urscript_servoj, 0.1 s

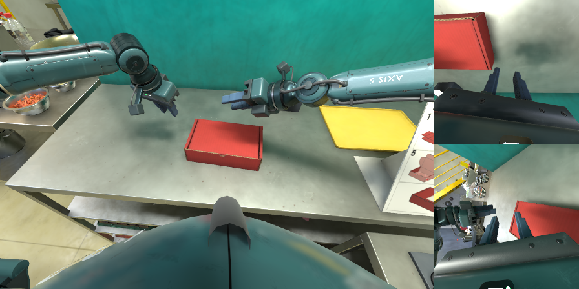R joints 108 38 -124 105 -41 3 11, 529 -15 190, 40 79 -47, 37 -61 -70, 36. L joints 93 44 -96 98 80 -69 34, 546 173 143, 32 -13 -94, 39 92 1, 30. Torso joints 393. Base. Head 3 49. Camera 107 4 498, 65 3 -76, 5 -100 0
servoj([1.8770, 0.6628, -2.1696, 1.8303, -0.7170, 0.0532, 0.1948]) # right
rq_move(172) # right
servoj([1.6258, 0.7665, -1.6765, 1.7095, 1.4021, -1.2025, 0.5861]) # left
rq_move(185) # left
set_torso([0.393])
set_base([0.000, 0.000, 0.0000])
set_head([0.0472, 0.8580])

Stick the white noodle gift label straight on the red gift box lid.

servoj([1.8040, 0.6946, -2.1784, 1.7981, -0.5189, -0.2251, 0.2653]) # right
set_base([0.000, 0.000, -0.0001])
